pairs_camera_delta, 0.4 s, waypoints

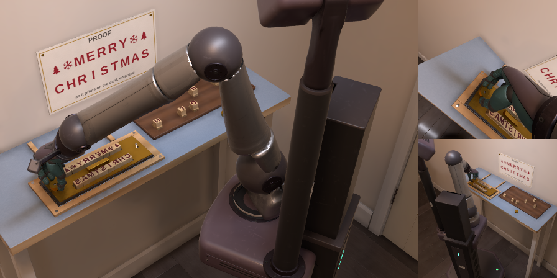R -370 103 1343, 0 75 66, -78 -41 46, 28, tips 15 25 125, 24 69 125, 7 68 125, -10 40 66, -21 39 59. Base. Camera 1013, 2 -75 -66

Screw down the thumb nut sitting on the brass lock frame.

position x=+0 y=-1 z=+0 rotation rx=+0.3 ry=-24.1 rz=-20.9 thumb thumb_x=+0 thumb_y=-1 thumb_z=+0 index index_x=+1 index_y=+0 index_z=+0 middle middle_x=+0 middle_y=+0 middle_z=+0 ring ring_x=+0 ring_y=+0 ring_z=+0 little little_x=+0 little_y=+0 little_z=+0 | base forward=+0 left=+0 turn_left=+0.0
